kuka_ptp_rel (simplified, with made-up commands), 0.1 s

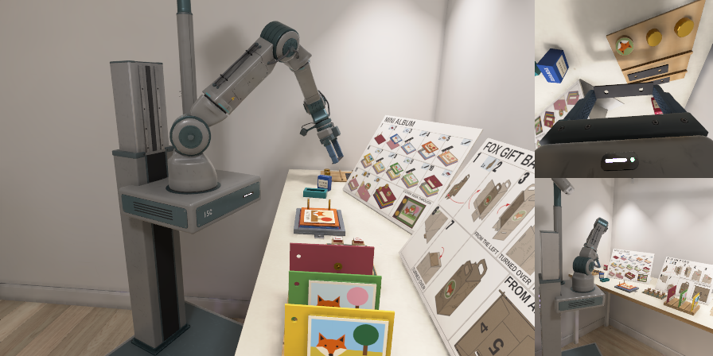R joints -43 42 38 99 -65 54 106, 331 515 96, 43 8 -90, -17 99 0, 99. Torso joints 480. Base. Camera 791 -773 370, -50 83 -26, 86 52 0

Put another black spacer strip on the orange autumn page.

PTP_REL {A1 2.56, A2 -2.69, A3 -0.06, A4 2.60, A5 2.94, A6 -0.83, A7 2.44}
GRIP(89.6)
